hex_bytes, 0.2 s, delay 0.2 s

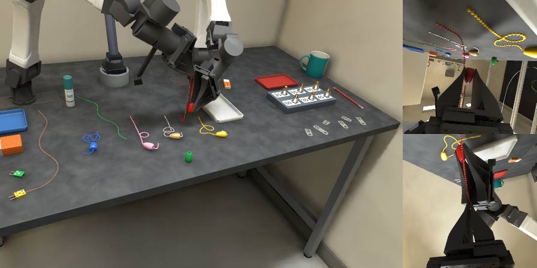R 19 400 859, 80 50 32, -37 0 93, 3. L 37 516 870, -53 50 -68, 79 1 -61, 19. Camera 582, 7 57 82, 99 -12 0

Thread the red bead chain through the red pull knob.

800800800800800800F69800800800800800800C31
